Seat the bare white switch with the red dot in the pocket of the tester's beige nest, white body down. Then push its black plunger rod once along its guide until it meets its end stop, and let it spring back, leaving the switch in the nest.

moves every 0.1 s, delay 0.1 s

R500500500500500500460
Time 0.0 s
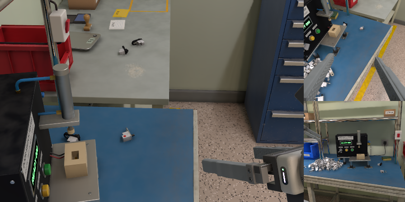C534 R530590343457557571589513544080e627524336

R493502507496504500460
R481504517491509500460
R472507526487513500471
R470508531486514501500
R471509535486515502500
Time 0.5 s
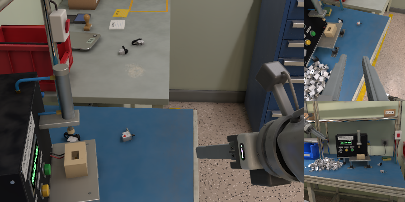C534 R522592350467566568594517529030e622524334

R472510538486515502500
R474511540486514502500
R475513542486514502500
R478515544486514503500
R481516544485514503500
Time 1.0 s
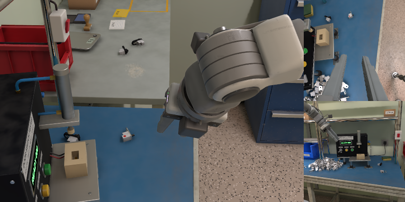C534 R508598370481581556597524499030e605525332

R484517545485513504500
R485519544485513504500
R486521544485513505500
R487522545485513505500
R488523545486513505500
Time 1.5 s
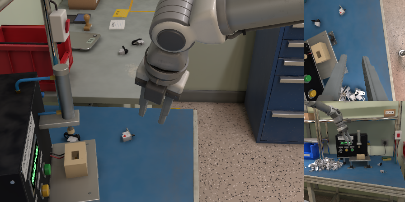C534 R500607392487592536592525469030e588530338

R488526544486513506500e471519528
R489528542485512506500e473521531
R490530543485512507500
R492532542485512507500
R493533541486512507500
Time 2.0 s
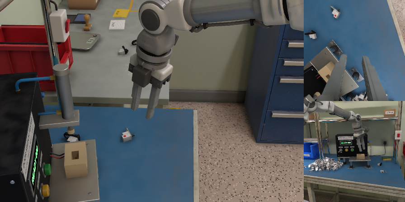C534 R494621415483598514580522444030e574541354

R494534541486512507500
R495534539486512508500
R497534539486513508500
R498534538486513508500
R499534537486513508500
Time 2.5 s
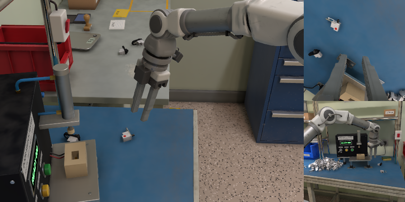C534 R492639435472596494562513423030e567556377

R501535537487513509500
R503535536487513509500
R504536536487513509500
R503528528491510507500
R502514513496505504500
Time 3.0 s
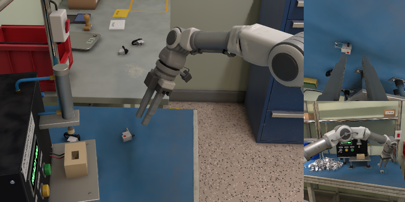C534 R493657454456588480542501409030e570578398

hold
R500500500
hold
hold
R495510499502500501494
R490520498504500502500
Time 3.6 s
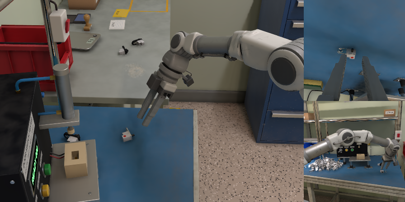C534 R493659455454586480540500408030e571582401

R486527496505500503500
R487525497506500503500
R490519498
R493513498
R496507499
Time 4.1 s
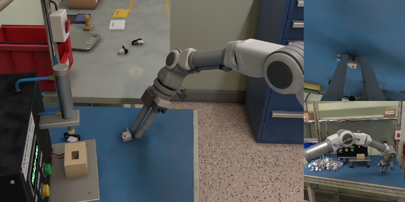C534 R487669454450586486540509409024e569584400

hold
hold
hold
R500501500500500500476
hold
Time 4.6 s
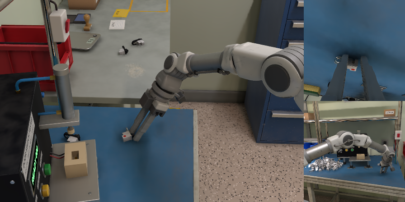C534 R486671454450586486540509409023e568586400

hold
hold
R502494498502499497500
R506484492504495492500
R508477486506492487500
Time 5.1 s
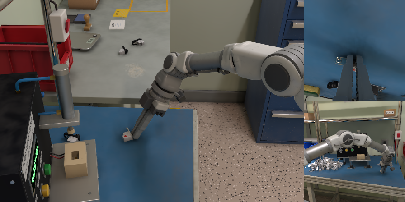C534 R487670453453587487541509409005e568585400

R510480485508491485500
R510486484508491484500e482486475
R511492485508492484500
R511495485507492484500
R512498485507491484500
